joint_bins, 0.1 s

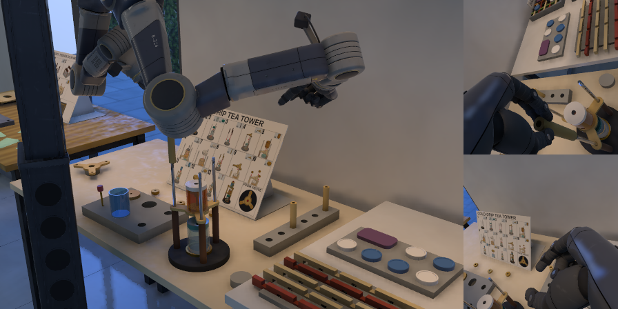R joints 78 51 -59 75 104 -105 -21, 384 -323 471, -44 63 -64, 82 57 0, 13, tips 15 27 124, 16 67 125, 6 43 74, -10 40 66, -21 39 59. L joints -39 -12 -45 123 -40 -87 43, 185 -59 356, 6 2 -100, -87 50 -4, 8, tips 15 -34 124, 23 -55 125, 7 -60 125, -10 -43 56, -22 -42 51. Torso joints 811. Base. Camera -110 -1365 772, 31 89 -35, 94 -34 -2

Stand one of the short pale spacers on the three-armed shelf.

128 128 128 128 128 128 128 35 128 128 128 128 128 128 128 128 128 128 128 128 128 128 128 128 127 129 127 128 130 129 0 128 128 128 128 128 128 128 128 128 128 128 128 128 128 128 128 128 128 128
